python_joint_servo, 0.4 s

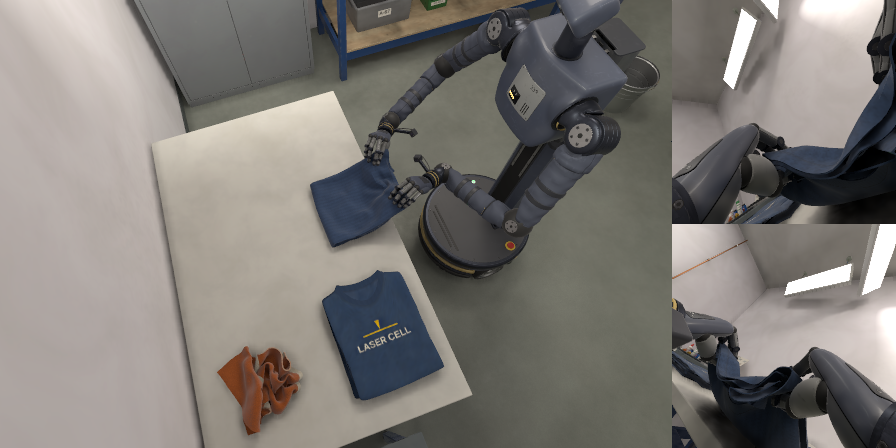R joints 11 33 -35 85 -6 38 41, 543 -92 897, 60 73 -34, 22 26 94, 2, tips 17 35 126, 22 52 126, 9 52 127, -13 48 122, -28 49 110. L joints 26 17 -76 90 -77 -91 98, 541 75 899, 88 30 -36, -34 -12 -93, 1, tips 18 -40 124, 29 -54 125, 5 -57 126, -13 -50 122, -28 -51 110. Torso joints 719. Base. Camera 902 661 2113, -11 -42 -90, -95 32 -4
right.servo_j([0.199, 0.570, -0.607, 1.492, -0.100, 0.657, 0.719])
right.gripper.move(0.002)
right.move_thumb(0.017, 0.035, 0.126)
right.move_index(0.022, 0.052, 0.126)
right.move_middle(0.009, 0.052, 0.127)
right.move_ring(-0.013, 0.048, 0.122)
right.move_little(-0.028, 0.049, 0.110)
left.servo_j([0.448, 0.290, -1.319, 1.577, -1.337, -1.589, 1.710])
left.gripper.move(0.001)
left.move_thumb(0.018, -0.040, 0.124)
left.move_index(0.029, -0.054, 0.125)
left.move_middle(0.005, -0.057, 0.126)
left.move_ring(-0.013, -0.050, 0.122)
left.move_little(-0.028, -0.051, 0.110)
torso.move(0.719)
base.move(0.000, 0.000, 0.000)

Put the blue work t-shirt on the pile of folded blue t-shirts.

right.servo_j([0.200, 0.580, -0.608, 1.512, -0.100, 0.637, 0.726])
right.gripper.move(0.000)
right.move_thumb(0.020, 0.080, 0.103)
right.move_index(0.019, 0.028, 0.115)
right.move_middle(0.005, 0.038, 0.119)
left.servo_j([0.447, 0.289, -1.310, 1.597, -1.327, -1.590, 1.686])
left.gripper.move(0.000)
left.move_thumb(0.020, -0.074, 0.105)
left.move_index(0.020, -0.037, 0.117)
left.move_middle(0.005, -0.044, 0.120)
left.move_ring(-0.012, -0.050, 0.122)
left.move_little(-0.027, -0.051, 0.110)
